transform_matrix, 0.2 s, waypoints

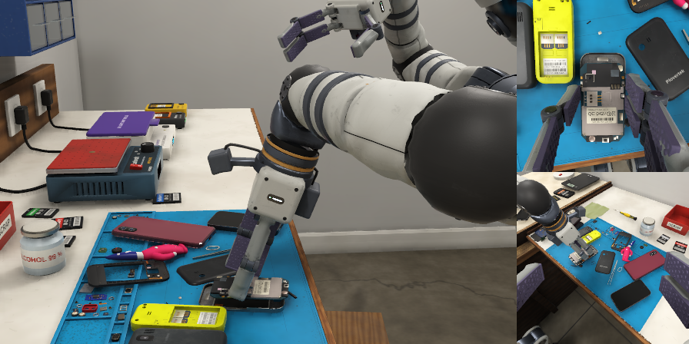R 341 -198 280, 63 60 -50, 66 -75 -5, 120. L 465 30 41, 32 -7 -94, -16 -99 2, 50. Camera 498 662 374, -8 -95 -31, -100 8 0
right matrix: 0.401 0.664 0.631 0.341 0.298 -0.746 0.596 -0.198 0.866 -0.051 -0.497 0.280; gripper: 0.120
left matrix: 0.933 -0.158 0.325 0.465 -0.141 -0.987 -0.074 0.030 0.332 0.023 -0.943 0.041; gripper: 0.050

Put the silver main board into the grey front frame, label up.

left matrix: 0.931 -0.158 0.330 0.473 -0.141 -0.987 -0.076 0.028 0.337 0.024 -0.941 0.036; gripper: 0.037
